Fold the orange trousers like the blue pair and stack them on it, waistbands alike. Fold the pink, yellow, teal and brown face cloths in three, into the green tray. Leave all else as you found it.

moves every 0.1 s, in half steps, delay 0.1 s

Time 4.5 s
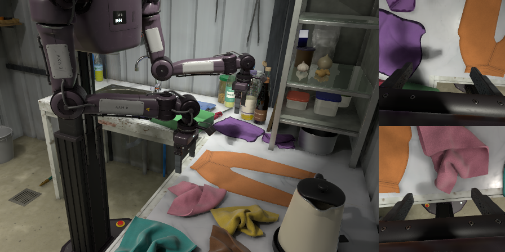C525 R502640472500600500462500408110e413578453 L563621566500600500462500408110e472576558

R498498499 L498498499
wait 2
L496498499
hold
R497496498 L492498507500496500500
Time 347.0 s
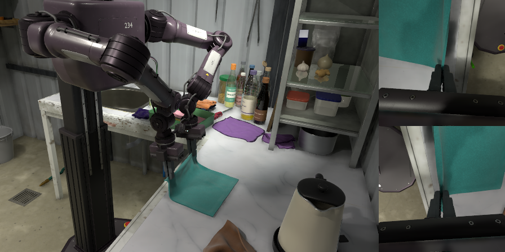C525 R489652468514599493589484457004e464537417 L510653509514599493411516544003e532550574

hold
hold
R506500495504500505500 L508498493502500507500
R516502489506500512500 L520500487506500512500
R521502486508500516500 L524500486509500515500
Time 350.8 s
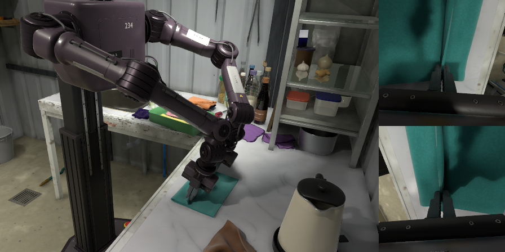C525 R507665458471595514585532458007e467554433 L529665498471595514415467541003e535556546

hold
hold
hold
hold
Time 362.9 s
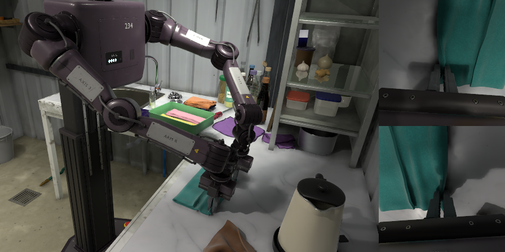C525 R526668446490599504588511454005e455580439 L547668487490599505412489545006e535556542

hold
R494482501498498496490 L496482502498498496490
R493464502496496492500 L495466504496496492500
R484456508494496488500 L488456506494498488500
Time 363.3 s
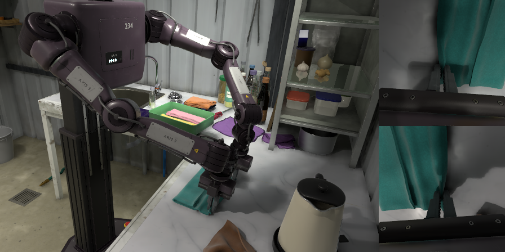C525 R526666446492600503589508455005e452583438 L547666487492600503411491545005e536554545

R475454513494498485500 L477452510492500484500
R467456517493500482500e444550510 L467454517492500481500e504474551
R460462519492500481500e432556526 L458462521490498480500e501478551
R451476520489500479500e416558524 L452476523489500479500
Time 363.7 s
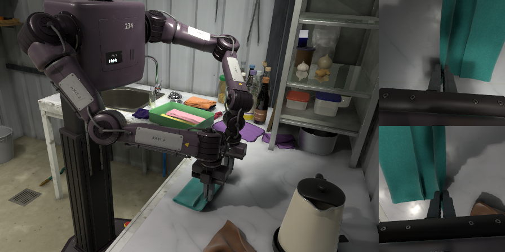C525 R520656449505600498590494456004e438595440 L542656490505600498410505544004e536549558

R450490522487502477500e406548501 L450490525490500477500
R456502521489500481500 L457502520490500480500
R467508517492500484500 L466508514492500484500
R471512511494500485500 L472514514493500487500
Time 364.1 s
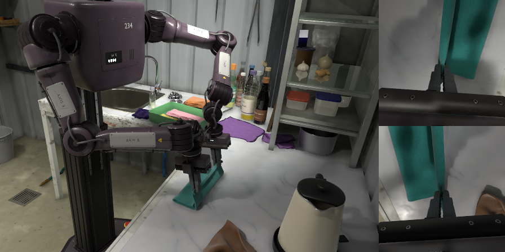C525 R511654454520597489588477457004e421602436 L532655495520597490413523543004e535550566

R472514514494498485500 L473514512491500485500
R473518515494500485500 L472518514492500484500
R475524513494500485500 L473522512494500485500
R476526512494498485500 L476526512494500485500
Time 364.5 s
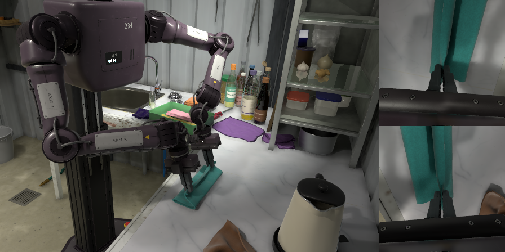C525 R505659457530594484584466458004e415598421 L526659498531594485416534541004e533553569

R478524508495500486500 L477524510493500487500
R485514503496500492500 L485514506495500491500
hold
hold
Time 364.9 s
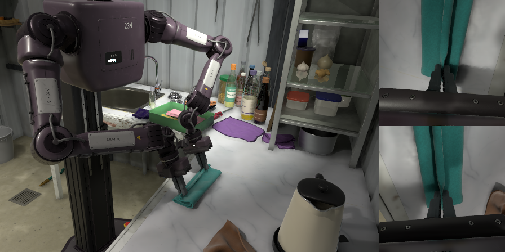C525 R502663459538591481582458460004e415593414 L523663500538591482418542540004e532555570

hold
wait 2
R499500502
hold
hold
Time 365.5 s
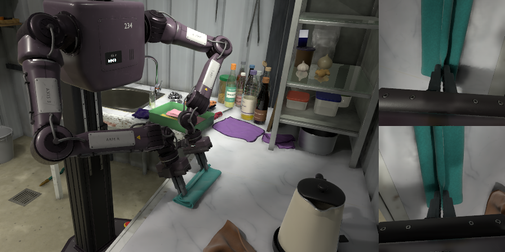C525 R502663459537591481582458460004e416593414 L523663500538591481418542540004e532555570

hold
R498498499501500498516 L497498500500500500516
hold
hold
hold
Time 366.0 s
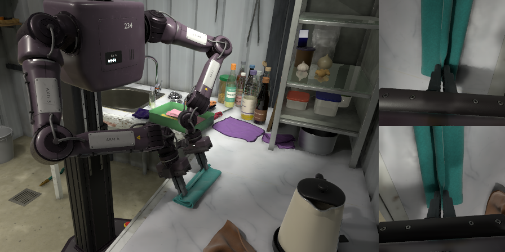C525 R502663459538591482582458460004e415593414 L523663500538591482418542540010e532555570

hold
hold
hold
hold
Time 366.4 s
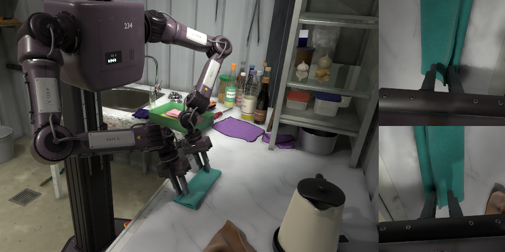C525 R502663459538591482582458460020e415593414 L523663500538591481418542540020e532555570

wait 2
R493498502504500508500 L493498502504500508500
R488498506508500516500 L489498504508500516500
R485498506510500520500 L488498506510500520500
R485498506510500520500 L484498508511500521500e507494485
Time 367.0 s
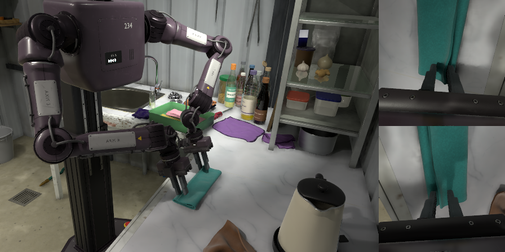C525 R500663460528595486585468458020e413599423 L521663501528595486415532542020e532555570

R481500508510500520500 L483498509511500519500
R478502508508500519500 L480498510509500517500
R477500510508500519500 L477500510509500517500
R476498512508500516500e501518587 L479498511509500517500
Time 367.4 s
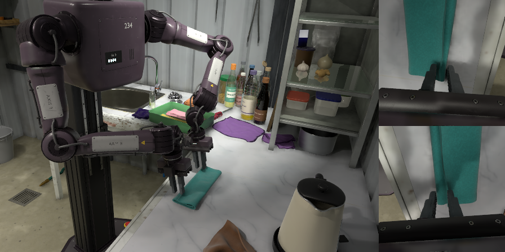C525 R496663462514599493589485457020e412605439 L517663503514599493411516543020e533554568

R483492509504500511500e498514574 L485490509506500512500
R490484503501502506500e499506557 L492482504
R494478501 L494480501502500501500
R494480501502500501500 L494480501502500501500
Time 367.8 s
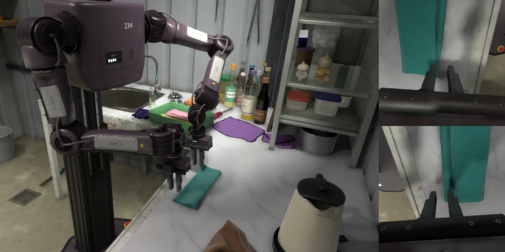C525 R494660463508600496589491456020e411607453 L515660505508600496411510544020e533553568

R496488499 L497486500
hold
hold
R498498499
hold
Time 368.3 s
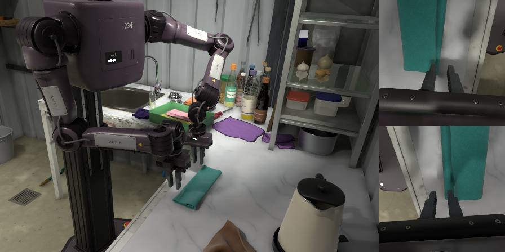C525 R494659463508600496589491456020e411607457 L515658505508600496411509544020e533552568

R498498499500492500524 L497498500500508500524
R501498496501476496500e496500482 L502498501497524500500
R505498491502466494500 L507498501496534499500
R503500490502464494500 L507496501497538498500
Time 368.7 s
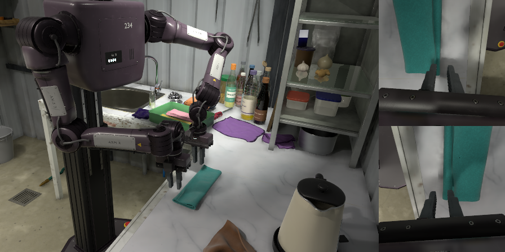C525 R494658462511599498595489471035e411607454 L516658505507600493418510557020e533551571

R505500491503464492500 L507496501498538499500
R505498491503464492500 L507496501497536500500
R503498490502464494500 L507498501496536499500
R503500492502464494500 L506498502497536498500
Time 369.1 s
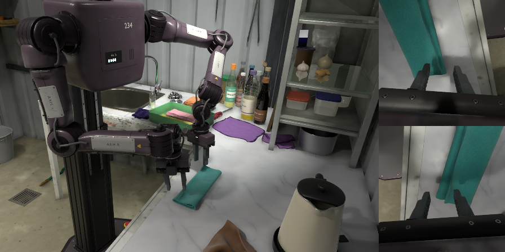C525 R496659460515599504599485498044e411606446 L518658505505599489438512578044e532549574

R503500492503464492500 L506496502497536498500e499488507
R502498491503464492500 L507496501496538499500
R502498491502464494500 L506496502496538499500
R503498492502464494500 L506496502497536498500
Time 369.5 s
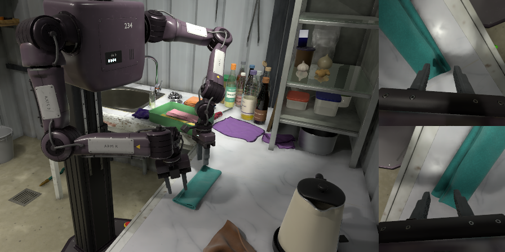C525 R497659458518598510595480525044e411604437 L520657505503599485463515592044e532546577

R503498492503464492500 L506496502497536498500
R502498491503464492500 L506498502496536499500
R502498491502464494500 L506498502497536500500
R502498491502464494500e511484463 L506496502498536499500e503488500
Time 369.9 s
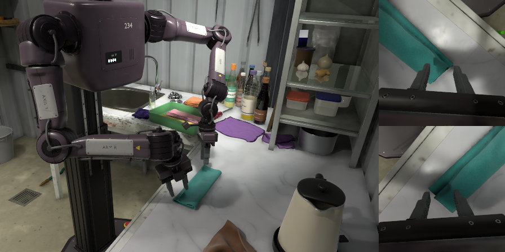C525 R498659456519597517583475550044e412602430 L522657506499598482490517598044e531545579

R503498492503464492500e512476449 L508496503497536498500
R502498491503464492500e516470444 L506496502496536499500
R500498490502464494500e517468445 L506496502496538499500
R502498491502464494500e519466449 L505496504497538498500
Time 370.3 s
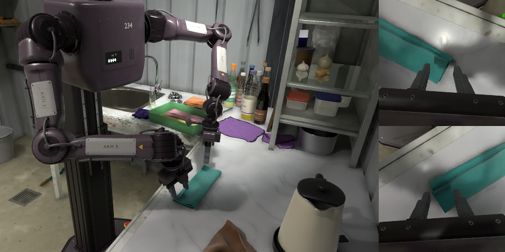C525 R499658455518595524564470570044e415596419 L524657506494598481519520596044e531543579

R502498491503464492500e521464453 L505496504497536498500
R500498490503464492500e520468465 L506498502498536499500
R503502492496472499500e534472479 L511506499498528499500
R515510494483488509500e563470493 L519518489
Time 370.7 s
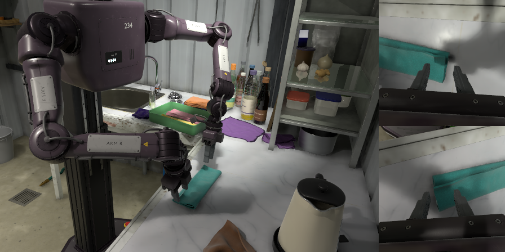C525 R500659453514595528543468584044e420589411 L526657507491598481543521588044e532542578

R516510495480498510500e562476505 L519520489
R507502498489500504500 L511508493500500500500
hold
hold
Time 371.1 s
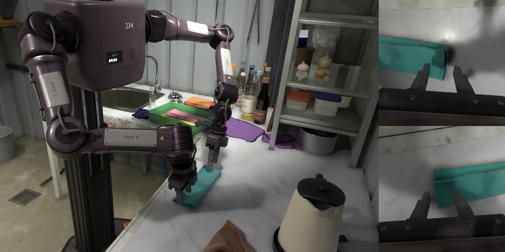C525 R503660452510598519543478587044e427586411 L529660505490598481544522587044e533543575

R496498499
hold
hold
R502500501 L499500502
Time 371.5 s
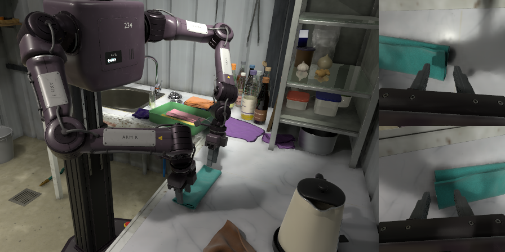C525 R502660452510598519544478587044e427586411 L529660505490598481544522587044e533543575

L499500502
hold
hold
hold
R498508496 L497510498
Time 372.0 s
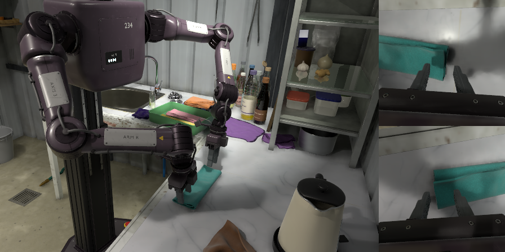C525 R503660452510598519544478587044e427586411 L529660505490598481544522587044e533543575

R498518493 L498520496
R498522493 L498522496
R499522494 L500522497
R497520498 L497522498
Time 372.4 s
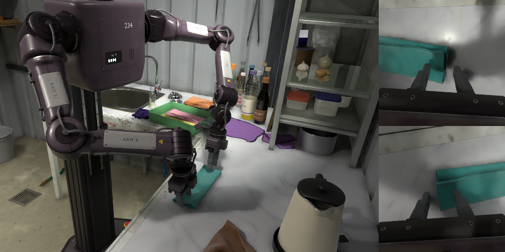C525 R503664451510598520544478587044e427587412 L530664505490598481544522587044e533545573

R496518499 L498518499
R496512499 L497510500
hold
hold
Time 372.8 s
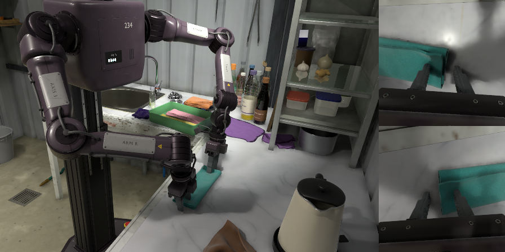C525 R503667451510598519544478587044e427587412 L530667505491598481544522587044e533547572

R497504500499500502497 L497504500500500500497
hold
R499502502
hold
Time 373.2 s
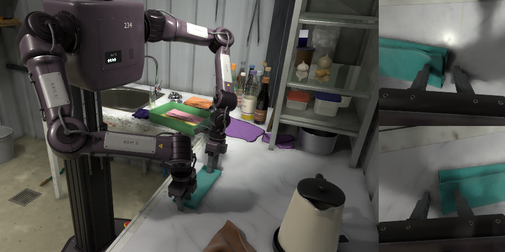C525 R503667451509598519544479587044e428587412 L530667505491598481544521587043e533547571

L497502498499500502497
R497502500501500498497
L497502498500500500497
R496502499500500500497
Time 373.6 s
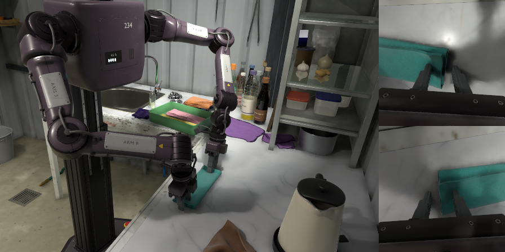C525 R503667451510598519544479587038e427587412 L530667505490598481543521587036e534547571

L497502500500500500497
R498502499500500500497
L499500502500500500497
R497500498500500500497
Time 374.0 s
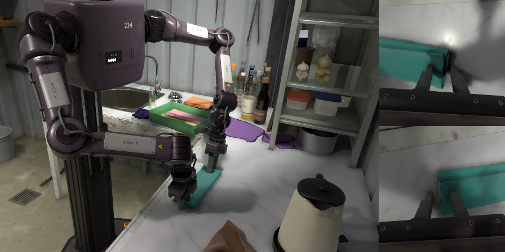C525 R503667451510598519544478587033e427587412 L529667504490598481544522587031e534547571

L499502502500500500497
R497502498500500500497
L499500504501500498497
R495500496497500500497
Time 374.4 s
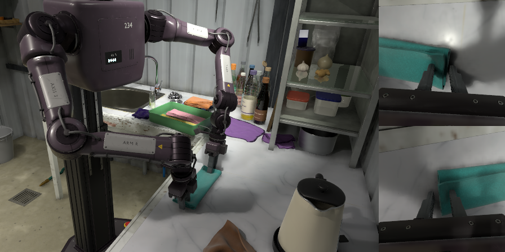C525 R503668451510597520544478587028e427587412 L529668504490597480544523587026e533547571

L501502506501500498497
R495502496499500502497
L501500506503500500497
R495502496499500502497
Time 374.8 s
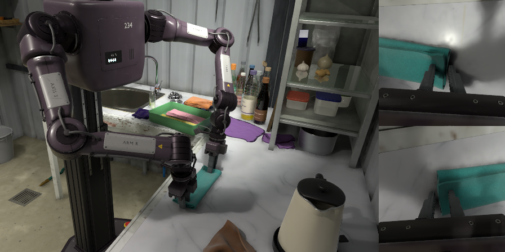C525 R503667452510597520544478587023e427587412 L529667504490597480544523587022e533547572

L499502504501500498497
R496502495497500500497
L499502504503500500497
R495502494497500500497
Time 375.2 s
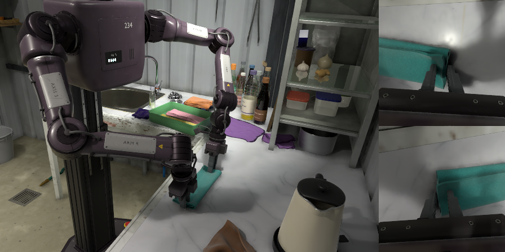C525 R503667452510597520544478587019e427587413 L529667504490597479544523587018e533547572

L501502506503500500497
R495502494499500502497
hold
R495504494497500500497 L499502504501498498497
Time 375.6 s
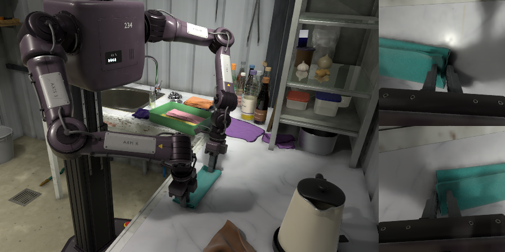C525 R503667452510597520543477587016e427587412 L529667504489597480544523587017e533547571

hold
R495502494499500502497 L499504504503500500497
hold
R495504496 L499502502501500498497
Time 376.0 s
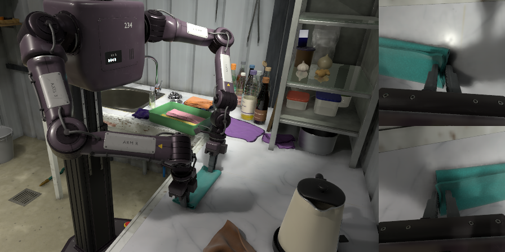C525 R503667452510597520543477587013e427587412 L529667504489597480543523587014e533547572

R495504496500500500500 L499502502498500499500
R497502498501502498497 L497504500497500500500
R497502498504502498500 L497504500498500503497
R497504498504500498500 L497502500498500503500
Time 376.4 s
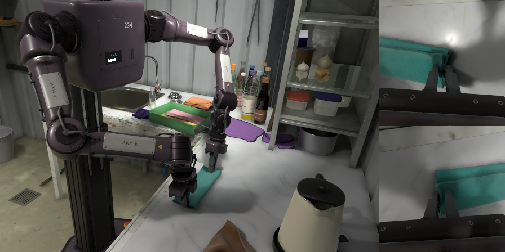C525 R504667452511597522544475587011e426588412 L529667503489597478544525586011e533547573

R497504500504500498497 L497504500496500502500
R499502502504500498500 L497504500496500502500
R497504500504500498500 L497504500496500502500
R497504500505500496500 L496504499493500502497
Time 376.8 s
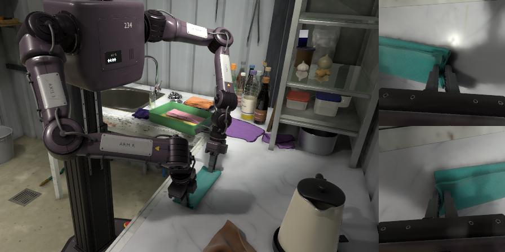C525 R504667452513596526543471586008e425588412 L529667503487596474543529585010e532547574

R499504502507500498500 L494504498493500502500
R499504502508500496500 L496504499492500504500
R498504503508500496500 L496504499494500505500
R499504504508500496497 L497504498492500504500
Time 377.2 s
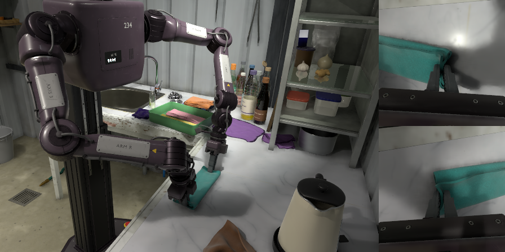C525 R504667453516594531542465584008e422588411 L529667502484594468542535583008e532547576

R499504504508500496500 L497504498493500502500
L496504499
R498502503 L495502496
L495502496
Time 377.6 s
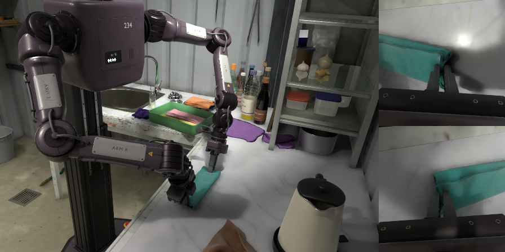C525 R504667453518592535541461582005e421589411 L528667502483592465542539582007e531548577

R499502504 L495502496
R499502504500500500507
L494502498
hold
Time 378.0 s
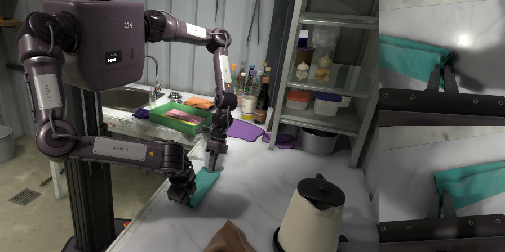C525 R505667454518592535541461582005e421589411 L528667501483592465542539582007e531548577

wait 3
L497502500
hold
hold
R499496502499500502490 L498496499502500501500
R499490502496500502500 L498490499503500500500
R500486500 L500486497
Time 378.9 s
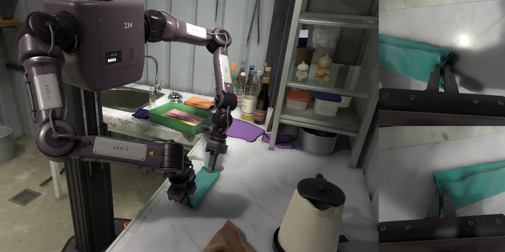C525 R505666454517592534541462583005e422588411 L528666501482592466541539582007e531547577

R500484500497500500500 L500484500503500500500
R498484499 L500484500504500498500
R498484499499500502500 L501484498
R502482494496500502500 L502482494504500498500
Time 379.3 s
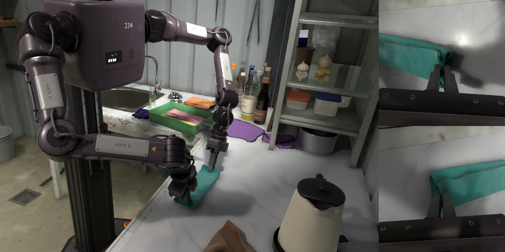C525 R505663454516593532542464583004e423588410 L529663501484593468542536583007e531546577

R505480491496500502500 L505480491504500498500e508488486
R503480490496500502500 L506478489504500498500
R503480490496502502500 L503480490504500498500
R503478490496500502500 L503480490504500498500
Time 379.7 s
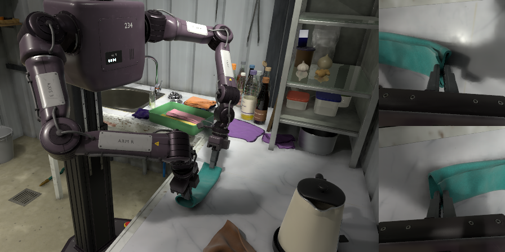C525 R506659452515594529542467584004e425586410 L530659499485594470542533584007e533543576

R503480490496500502500 L505480491504500498500
R501488493 L502486494
hold
hold
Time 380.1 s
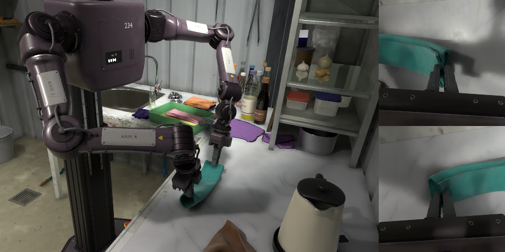C525 R507656451514595527543469585004e427585409 L531656498486595472543531585007e533542575

hold
hold
L496500499
R496500499
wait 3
R505480481497502500500e515480487 L506478482502502497500
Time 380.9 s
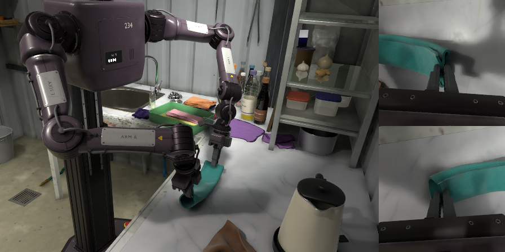C525 R507656450514595527543469585004e427585409 L531656497486595472543531585007e533542574

R513460464496502502500e529456472 L518460463505504496500
R516454457495502504500e536444467 L523454454505504496500
R516456457495502504500e535442471 L520456455505502496500
R517454458495502504500e532440474 L520454457505502496500
